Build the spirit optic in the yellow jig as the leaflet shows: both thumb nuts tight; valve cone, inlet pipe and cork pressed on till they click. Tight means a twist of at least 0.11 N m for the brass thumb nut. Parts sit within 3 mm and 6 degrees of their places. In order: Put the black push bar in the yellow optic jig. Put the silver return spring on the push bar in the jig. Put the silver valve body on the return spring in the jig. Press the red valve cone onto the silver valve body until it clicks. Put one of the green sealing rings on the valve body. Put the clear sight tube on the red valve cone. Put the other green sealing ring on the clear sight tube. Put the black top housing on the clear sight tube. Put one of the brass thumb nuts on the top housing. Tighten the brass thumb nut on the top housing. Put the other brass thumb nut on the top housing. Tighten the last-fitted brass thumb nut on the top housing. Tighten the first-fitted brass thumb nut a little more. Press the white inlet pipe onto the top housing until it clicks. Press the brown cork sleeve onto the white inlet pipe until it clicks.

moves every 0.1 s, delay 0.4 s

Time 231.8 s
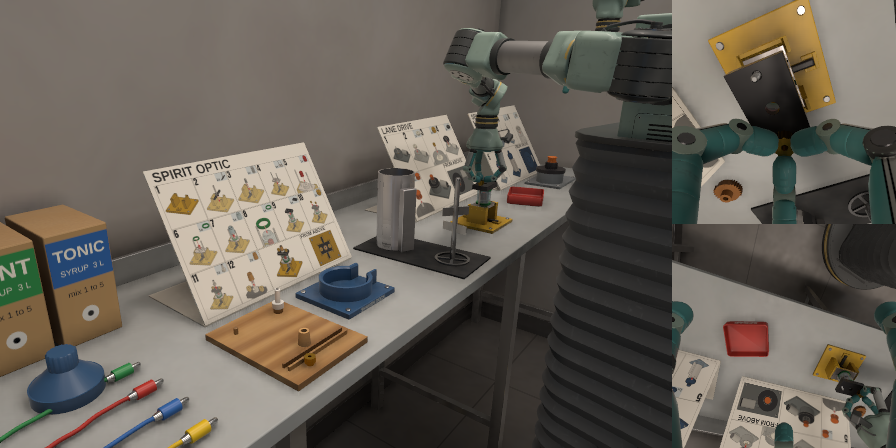C518 R684518612500600500421500439142t500418647i571541647m429541647e746446579 L600578588500600500572500431012t500514632i512493632m488493632e572494528

hold
Lt500496498
hold
Lt500497498m503502498
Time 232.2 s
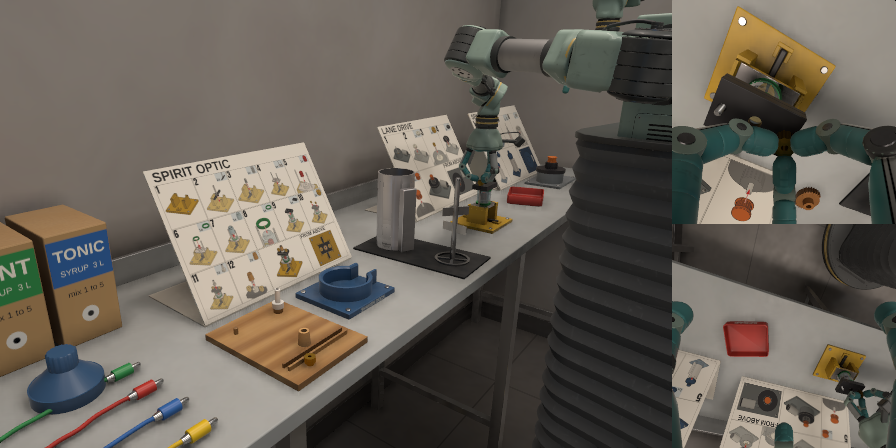C518 R684518612500600500421500439142t500418647i571541647m429541647e746446579 L601578588500600500526500404012t500514632i512493632m488493632e572493528

Lt500499499i499501499m501501499
Lt500501500i501500500m499500500
Lt500503500i502499500m498499500
Lt500504500i503498500m497498500
